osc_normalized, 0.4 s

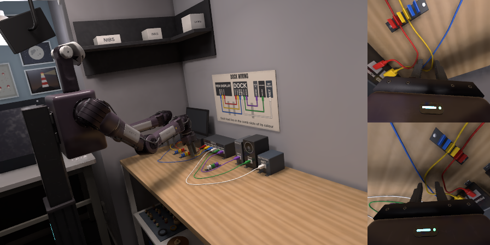R 636 -35 39, 11 -14 -98, 84 54 2, 32. L 662 261 39, 4 5 -100, -81 59 0, 30. Base. Camera -169 -1217 554, 53 82 -22, 81 -57 -15

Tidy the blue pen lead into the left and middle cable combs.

[-0.141, 0.077, 0.164, -0.065, -0.028, 0.133, 0.64, -0.191, -0.110, 0.162, -0.002, -0.004, -0.078, 0.59, 0.000, 0.000, 0.000]
